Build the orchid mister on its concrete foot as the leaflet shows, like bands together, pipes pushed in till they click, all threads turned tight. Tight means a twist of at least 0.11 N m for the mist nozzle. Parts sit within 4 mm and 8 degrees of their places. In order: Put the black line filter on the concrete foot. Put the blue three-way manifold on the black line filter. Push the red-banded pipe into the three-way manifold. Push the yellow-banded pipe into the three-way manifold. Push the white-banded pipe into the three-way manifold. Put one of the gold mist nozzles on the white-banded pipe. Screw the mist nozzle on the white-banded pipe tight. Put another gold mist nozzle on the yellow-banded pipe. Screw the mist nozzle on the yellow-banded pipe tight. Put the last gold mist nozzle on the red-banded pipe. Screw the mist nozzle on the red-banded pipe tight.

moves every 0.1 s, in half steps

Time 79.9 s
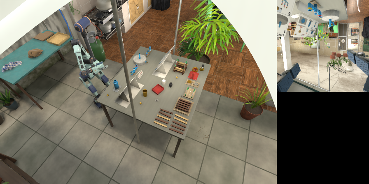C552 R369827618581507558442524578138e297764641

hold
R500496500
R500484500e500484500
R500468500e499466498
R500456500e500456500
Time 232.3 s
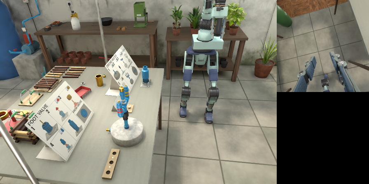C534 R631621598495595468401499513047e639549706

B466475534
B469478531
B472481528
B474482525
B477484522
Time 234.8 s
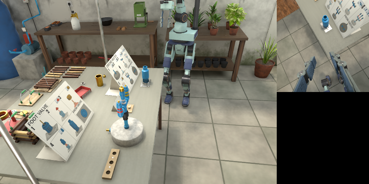C534 R548621679486594470409500541047e588549781

B488489480
B495495490
R501500498 B504496494
B514492488
B524484477
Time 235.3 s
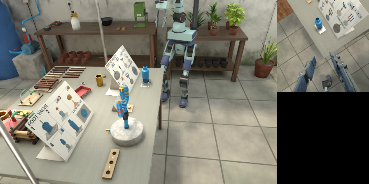C534 R538621684484594471411499546047e583549785

B533477467
B540471459
B546467453
B548465451
B548465451
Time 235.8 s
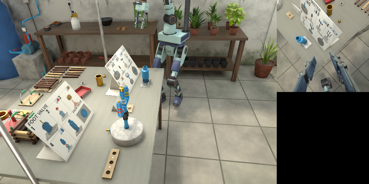C534 R489621684480595474421500561047e555549776

B546467453
B541470458
B535475464
B527481472
B517489483
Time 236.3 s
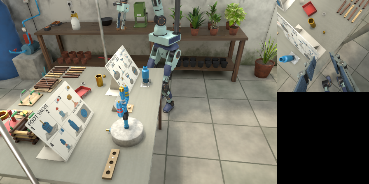C534 R452621690477595477430500571047e527549772

B507496493
hold
hold
hold
hold
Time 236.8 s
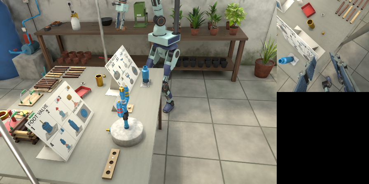C534 R450621691476595478430500572047e525549772

hold
hold
R470500489500498500500
R437500480498494501500
R412502472499492502500
R403502470500492506500
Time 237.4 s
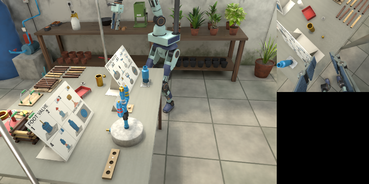C534 R438621687477594476428499569047e514553769

R400504467501492510500
R397512466503492512500
R405530463501494512500
R415550463501494510500
R437572465500496508500
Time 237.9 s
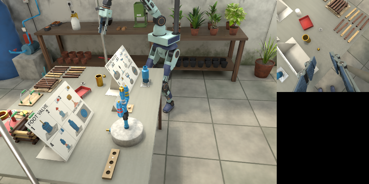C534 R412628678471593477423492564047e493566757

R457590470498498507500
R481598476
R497604480
R503606481498498501500e479520493
R507608481e477524492
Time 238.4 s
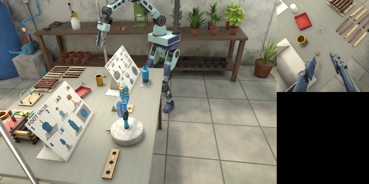C534 R406655671469592475422491563047e486574752

R506608484498500501500
R505606482
R507608481497500497500
R506608484496498493500
R506606484497498490500
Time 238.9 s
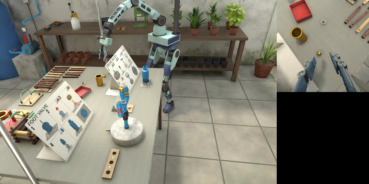C534 R408685666472592473422494562047e479585747

R506600484497498490500
R504584484498498492500
R503568489
R502550493
R503536495
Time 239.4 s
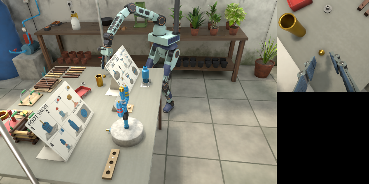C534 R409705662478594472421500561047e472598742

R501518498
hold
hold
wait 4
R502498499
hold
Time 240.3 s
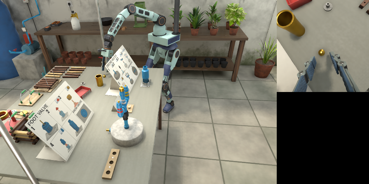C534 R409709662478593472421499561047e472599741

hold
hold
R495518491499500498500
R491534484
R491542484
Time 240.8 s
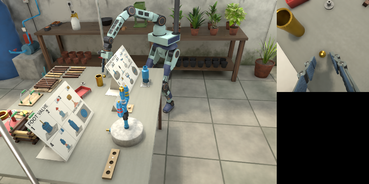C534 R408714660479594472421500561047e471603739

R492536486
R493528489
R494520493
R497514497
R497508497
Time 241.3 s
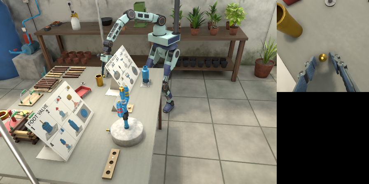C534 R407720657479594472421500561047e470610736

R499506498
hold
hold
hold
R500500500500500500473
hold
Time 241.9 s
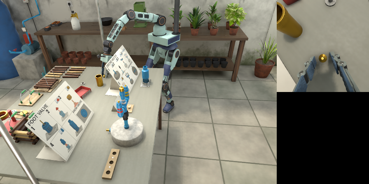C534 R407720657478594472421500561044e470611736

hold
hold
hold
hold
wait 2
R500472500
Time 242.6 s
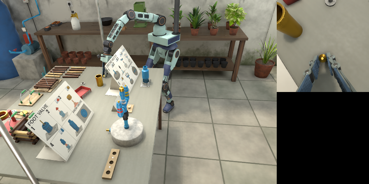C534 R407720657479594472421500561024e470611736

R500440500
R500414500
R500404500e510452522
R505398503
R508398508
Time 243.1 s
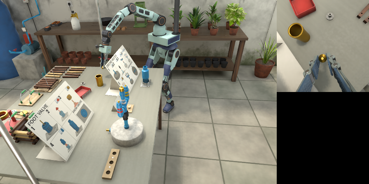C534 R407698658478593472421500561024e473598741

R518402512499502498500
R526404518
R534410526502504499500
R540412533
R545420537501504498500
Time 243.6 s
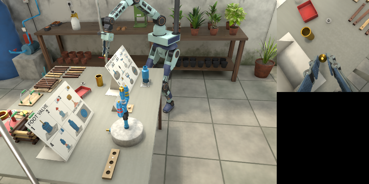C534 R416670665477593473423500564024e482579749

R550422538501506498500
R552424540501506498500
R554424539501504498500
R553424542501504498500
R553424542501506498500
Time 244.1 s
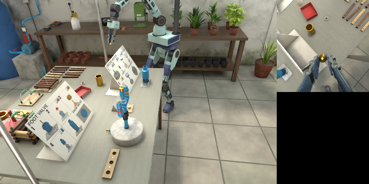C534 R431648676477594474426500567024e498562760

R552426540503506497500
R552426540503504497500
R552426538501504498500
R549430536502504499500
R541442530502504499500
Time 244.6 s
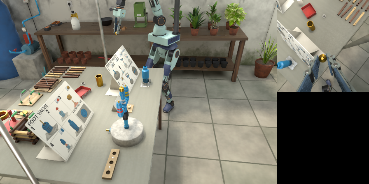C534 R445629687476594476429500571024e517552769

R532454525501504498500
R522468519
R516476512
R510486506
hold
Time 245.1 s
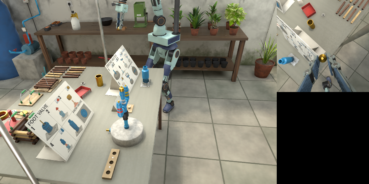C534 R450622691477595477430500572024e524549772

hold
hold
hold
B499501501
B496504507
B490509518
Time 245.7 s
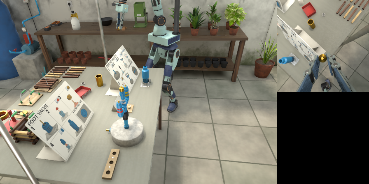C534 R450622690477595477430500571024e525549771

B482515531
R504498499501502502500 B475521543
B469525553
B465528561
B462531565
